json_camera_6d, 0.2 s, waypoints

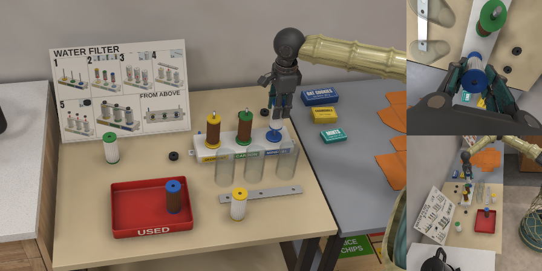R 230 -83 1493, -2 72 69, -17 -68 71, 38. Camera 1132, 2 -72 -70
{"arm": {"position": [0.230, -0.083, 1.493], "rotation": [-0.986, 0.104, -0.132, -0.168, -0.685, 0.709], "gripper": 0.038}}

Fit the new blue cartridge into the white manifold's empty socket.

{"arm": {"position": [0.231, -0.061, 1.514], "rotation": [-0.986, 0.102, -0.135, -0.168, -0.683, 0.711], "gripper": 0.028}}
